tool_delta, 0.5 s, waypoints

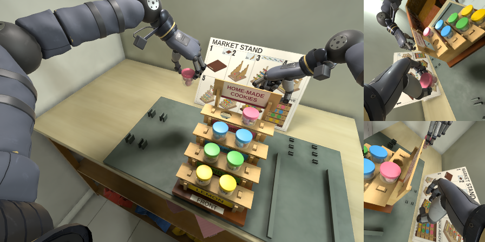R 285 374 463, 0 100 0, -80 0 60, 26, tips 16 19 107, 16 75 108, 6 43 74, -10 40 66, -21 39 60. L 21 320 535, 9 96 28, -94 -2 35, 39, tips 15 -19 124, 24 -73 126, 6 -73 125, -10 -42 56, -22 -42 51. Base. Head 22 46. Camera 1373, 0 72 69, 100 0 0

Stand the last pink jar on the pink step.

R500500500500500500501t500501500i500500500m500500499r500501499l500500500 L534437420510499534486t501489498i499507499m500504499r500498499l500500500 B500500501
